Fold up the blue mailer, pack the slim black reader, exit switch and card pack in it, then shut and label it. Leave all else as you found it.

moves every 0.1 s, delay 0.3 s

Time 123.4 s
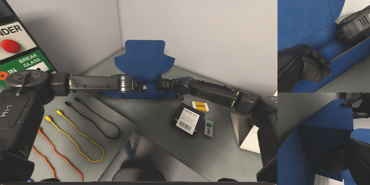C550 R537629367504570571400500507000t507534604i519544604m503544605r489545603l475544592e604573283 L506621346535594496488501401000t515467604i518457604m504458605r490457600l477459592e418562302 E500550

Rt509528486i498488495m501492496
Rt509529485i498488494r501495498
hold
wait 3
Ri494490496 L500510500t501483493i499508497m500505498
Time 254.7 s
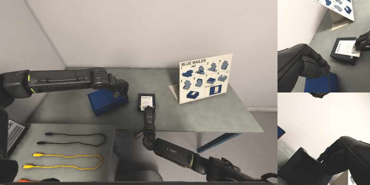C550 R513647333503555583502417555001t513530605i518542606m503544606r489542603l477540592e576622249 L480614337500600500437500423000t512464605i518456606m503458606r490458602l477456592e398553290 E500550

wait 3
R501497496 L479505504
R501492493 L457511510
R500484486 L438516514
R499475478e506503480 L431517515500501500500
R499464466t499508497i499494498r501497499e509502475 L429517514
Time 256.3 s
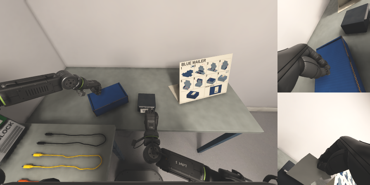C550 R511623314502556583502417556000t512533604i517541605m503543605r490539602l477540592e581623239 L434626349501600499436500423000t512464605i518456606m503458606r490458602l477456592e382557271 E500550

R452482540500486500500e470497543 L473507506
R452482541500486500500e470494546
R452483541500486501500e471490546
R452489540500486501500
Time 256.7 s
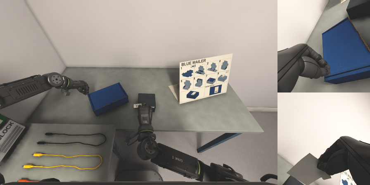C550 R499614321494556583496417556000t512533604i517541605m503543605r490539602l477540592e573624249 L414631353500600500435500424000t512464605i518456606m503458606r490458602l477456592e382561270 E500550

R451497541500486501500
R451506541500486500500
R451511542500486500500
R452514542500485500500e468482533
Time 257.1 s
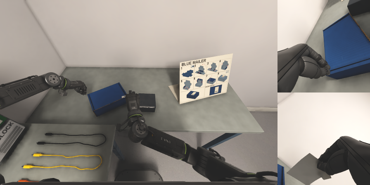C550 R483610334482556581488417555000t512533604i517541605m503543605r490539602l477540592e563621262 L413632354500600500435500424000t512464605i518456606m503458606r490458602l477456592e382561269 E500550

R452516542500485501500e465480532
R452517541500485501500e462476532
R454516538499486501500e462471533
R467511528499490500500e471475527
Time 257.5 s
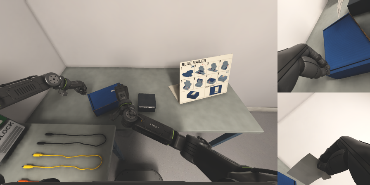C550 R467614348470556578479417552000t512533604i517541605m503543605r490539602l477540592e553616272 L413632353500600500435500424000t512464605i518456606m503458606r490458602l477456592e382561269 E500550

R482506515
hold
R500500500
Rm500499500
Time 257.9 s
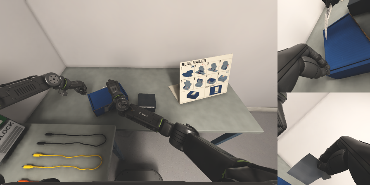C550 R453618359460556573473417549000t512533604i517541605m503543605r490539602l477540592e544608280 L413632353500600500435500424000t512464605i518456606m503458606r490458602l477456592e382561269 E500550

hold
hold
hold
R502499500 L502499500
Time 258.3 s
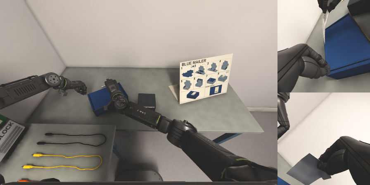C550 R452619360459556572472417549000t512533604i517541605m503543605r490539602l477540592e543608281 L413632353500600500435500424000t512464605i518456606m503458606r490458602l477456592e382561269 E500550

hold
hold
hold
hold
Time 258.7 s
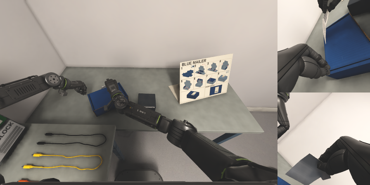C550 R452619360459556572472417549000t512533604i517541605m503543606r490539602l477540592e543608281 L413632354500600500435500424000t512464605i518456606m503458606r490458602l477456592e382561269 E500550

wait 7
Rt499508497m500498499
hold
hold
hold
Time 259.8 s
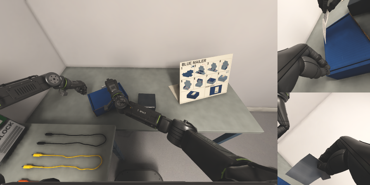C550 R452619360459556572472417549000t512533604i517541605m503543606r490539602l477540592e543608281 L413632354500600500435500424000t512464605i518456606m503458606r490458602l477456592e382561269 E500550

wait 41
R500509501499504502500e491498500
R499518502499508503500e484496500
R498522502499508503500e483495501
R499519500e488495502
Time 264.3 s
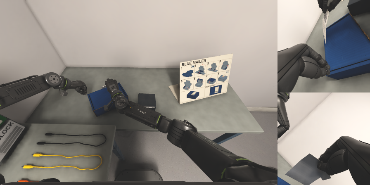C550 R452619361459556572473417549000t512533604i517541605m503543605r490539602l477540592e543608281 L413632354500600500435500424000t512464605i518456606m503458606r490458602l477456592e382561269 E500550

R503517496e497496503
R506516491e504497504 L504498501
R509519487e508498504 L518498509499500499500
R510521485e509499503 L533498519498500498500e519501527
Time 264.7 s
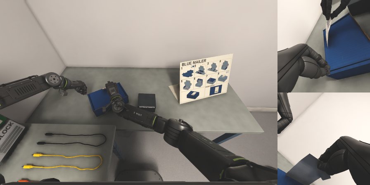C550 R452626361463556574479417551000t512533604i517541605m503543605r490539602l477540592e539607281 L413632354500600500435500424000t512464605i518456606m503458606r490458602l477456592e383561269 E500550

R511525485e507500502 L546499528497500497500e527502537
R510526486499500499500e505502499 L551500532497500497500
R508525490494500496500 L552506531496500498500
R505521493488500493500 L551512529495500500500
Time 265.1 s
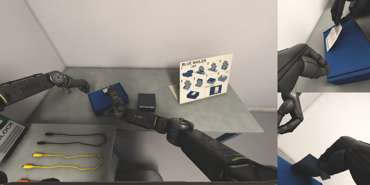C550 R454633357463556574479417551000t512533604i517541605m503543605r490539602l477540592e542606282 L421632359502600498435500424000t512464605i518456606m503458606r490458602l477456592e387561276 E500550

R502516496485500492500 L551518528494500501500
R501512497486500492500i500496498m501497498 L548520527494500501500
R500508499490499495500 L536516519
R500504499494499497500 L521509510
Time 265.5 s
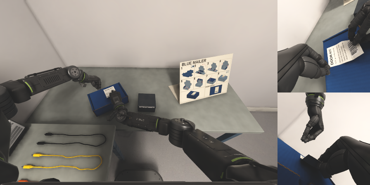C550 R456640354467564569474423559000t512533604i517541605m503543605r490540602l477540592e543607282 L437635368503600493435496424000t512464605i518456606m503458606r490458602l477456592e399564288 E500550

Ri500498500m500499500r500498499
hold
hold
hold
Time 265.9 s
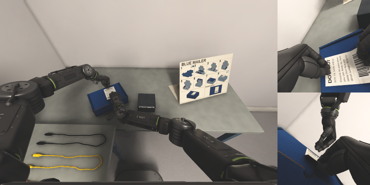C550 R456643354469572563471430565000t512531604i518540605m504542604r490540602l477540592e543607282 L445639373503599489435493424000t512464605i518456606m503458606r490458602l477456592e409568294 E500550

R501499499t501510497r501497498
hold
hold
hold
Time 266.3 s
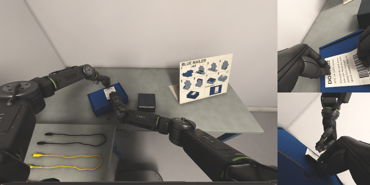C550 R456643354470572563470430565000t511531604i518542605m503542605r489540602l477540592e543607282 L445639373503599489435493424000t512464605i518456606m503458606r490458602l477456592e409568295 E500550

hold
hold
hold
Rm499500500
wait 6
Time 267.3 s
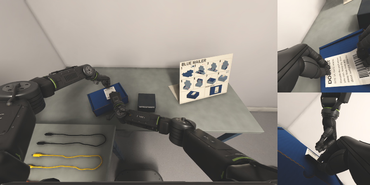C550 R456643354469572563470430565000t512532604i518542605m503543606r490541602l477540592e543607282 L445639373503599489435493424000t512464605i518456606m503458606r490458602l477456592e409568294 E500550

hold
hold
hold
hold
hold
hold
hold
Rt502509497m501500501r501496498
hold
hold
hold
hold
hold
hold
hold
hold
Rm500499499
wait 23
L504505502500501501500
L506511505
L506514505
L504512503
L502509500
L501507499
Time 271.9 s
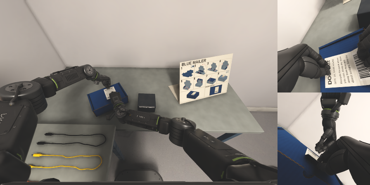C550 R456643354469572563470430565000t512532604i518542605m503543606r490541602l477540592e544607282 L446641374502599489434493425000t512464605i518456606m503458606r490458602l477456592e413570296 E500550

L500506498t501496499
hold
hold
hold
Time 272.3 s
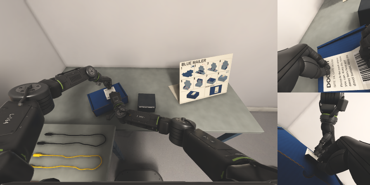C550 R456643354469572563470430565000t512532604i518542605m503543606r490541602l477540592e543607282 L447644375502599489434493425000t512464605i518456606m504459604r490458602l477456592e414572297 E500550

hold
R501498499t501505499i500498500r500498499 Lt501492497i499504499m500501500
Rt501500500i500499500m500499500r500499500 Lt501489496i499505498
R502497498t500499500i500501500m500501500r500501500l500501500
R502496497t500498500i500502500m500502500r500502500l500502500 Lt501491497i500504498
R504496493t500498500i500506501m500504500r500503500l500503500 Lt501490496i500505498
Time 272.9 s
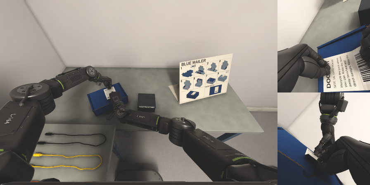C550 R456642354469572563470430565000t513531605i518542605m503543606r489541602l477540592e543607283 L447644376502599489434493425000t512464605i517457606m503460604r490458602l477456592e414572297 E500550

R506497490t500497499i500505500m500504500r500503500l500504500 Lt501489496
R508498487t499493500i500513501m500508500r500509500l500510500 L499505497500500501500
R509498485t499492500i500511501m500506500l498511500 Lt501489496
R509498485t499493500i500510500r500507500l499509500
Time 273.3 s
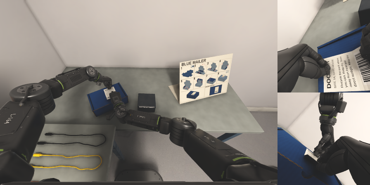C550 R457642353469572562471430566003t513529605i518543606m503546606r489544602l478542592e545607282 L447644375502599489434493425000t512464605i518458605m504461604r490458602l477456592e414572296 E500550

R509498485t499494500i500502499l500505500
R510500481499494499500
R511502478498488498500t500501500e529498503
R512504475498483497500t500505500e535494505
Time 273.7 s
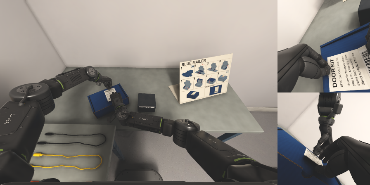C550 R459642349469572563471430565018t512523604i518554606m503552606r489552602l477553592e549609281 L447644376502599489434493425000t512464605i518458605m503460604r490458602l477456592e414572297 E500550

R513505473497481497500e536492506
R513504472497481497500t500503500e535491505
R511506475497481497500t500501500
R505517486498485498500
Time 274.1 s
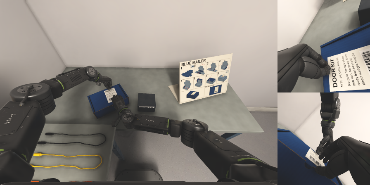C550 R462643342462574556459432562015t512525604i518552606m503552606r489552602l477554592e558608282 L447644376502599490434493425000t512464605i518458605m503460604r490458602l477456592e415572297 E500550

R498526501
R493527511499496499500
R491519514
R494510511
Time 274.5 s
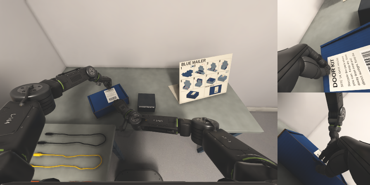C550 R464647336455576547448435555014t512526604i518552606m503552606r489552602l477554592e564607282 L446644376502599490434493425000t512464605i518458605m503460604r490458602l477456592e414572297 E500550

hold
hold
Rr500502501
hold
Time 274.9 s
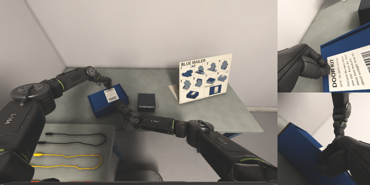C550 R461650339455576547447435554013t512526604i518552606m504551605r490551601l477554592e560609282 L446644376501599490434493425000t512463605i518458605m503460604r490458602l477456592e414572298 E500550

Rm500503502r500503501
R499505501 L502505495
R501505495498499499500m499504502r499504501 L505506486e486492494
R501505492 L510506475
R501505493r499503501 L515506464
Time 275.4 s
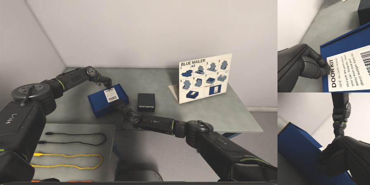C549 R462650340455576547447435554013t512526604i518552606m504551605r490551602l477554592e560609282 L446644376501599490435493425000t512463605i518458605m503460604r490458602l477456592e414572298 E500550

R500504496499499500500 L521507453t502489496i499506498m501503499
Rm500502501 L526509447t502489496i499507497m502507498
L529512444m504513495
Rm500508503r499509504l499503500 L531515444t503490496m507522493e488485494
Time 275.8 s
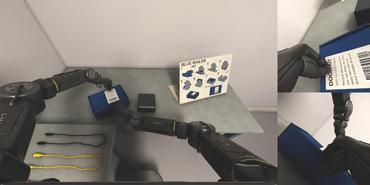C550 R463651335454576547447435554012t512526604i518552606m503550604r490549601l477554592e563609279 L449643369500600493435495424000t511461604i518456606m500449608r490458602l477456592e407567294 E500550

R501501502500500500500m500511505r499514506 L501502502500500500500t503490496i498508497e500502500
Rm500514506l498507502 L497501512m513545492r500504500l500504500e504506502
Rm500515506r498518507l497508502 Lm514551493e503510500
Rr498516504l498505501 Lt504494498i500507498m505524492r500499500l500501500
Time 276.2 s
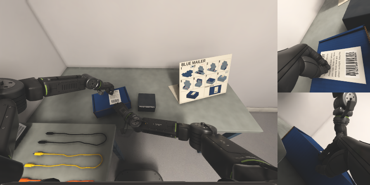C549 R464650335455575549447434553010t512526604i518552606m504545602r491542598l480547589e564610280 L453643361501600496438497421010t510458603i518456606m490415610r490458602l477456592e402561293 E500550

Rm499503501l499502501 Lt503501499i501502499m501508495r500498500l500497500
Rm500497498l500500501 Lt503502500i501501500m500504497l500497500
Rm500494497 Lt502503500m501503498r500499500
Rm500495498r499501500l500499500 Lt502498499i500502499
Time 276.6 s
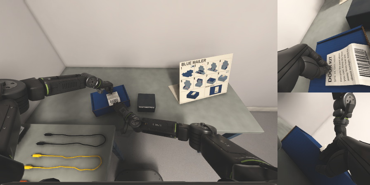C550 R463650334455575548447434553017t512526604i518552606m503559608r489560605l477556592e564610278 L451643363500600495437497422000t510460603i518457606m503456607r489459602l477458592e402563291 E500550

Rm500497499r500495498
R504494501499501500500t500505500i500494500m500495500r501488498l500494500 L503499500m500503498
R509482503497502498500m500495500r501489498 L506499501
R514472509494504496500i500494500m500495500r501491499l500494500 L508498502
